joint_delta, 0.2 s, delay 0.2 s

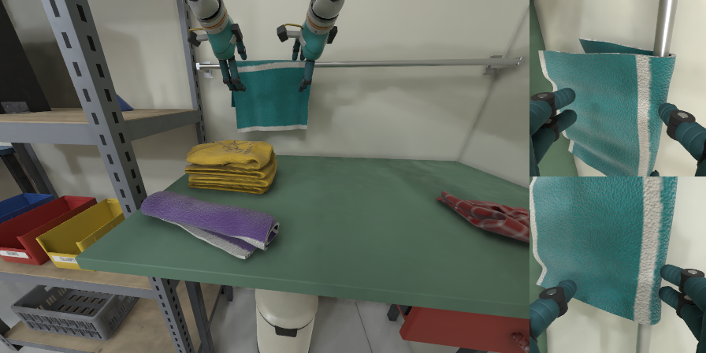R joints 101 36 -79 56 54 -47 54, 791 -103 1141, 87 6 -50, 49 5 87, 79, tips 0 -49 146, 12 48 147, -12 48 146. L joints 116 35 -112 55 83 -25 -128, 786 67 1141, 84 -22 -49, 48 -12 87, 79, tips 0 48 146, 12 -48 146, -12 -48 147. Torso joints 484. Base. Head 0 24. Camera 201 0 1074, 91 0 -41, 0 -100 0

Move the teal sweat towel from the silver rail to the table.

R511446507478484482516498t500500500i500499500m500496500 L512577483589441503561501t500500500i500499500m500500500 B509476485
